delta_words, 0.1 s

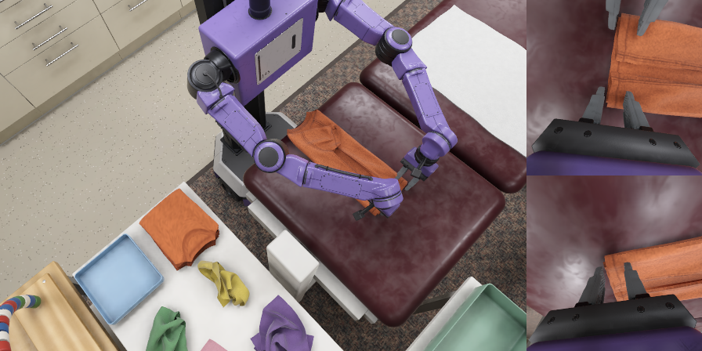R 332 1227 414, 15 98 14, -68 0 73, 36. L 424 1225 500, -26 94 -23, -68 -1 73, 35. Base. Camera 2024, -3 92 40, 100 4 0

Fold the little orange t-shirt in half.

R down 12 tipaway 0 L right 1 down 13 away 1 tipaway 0 B500500500
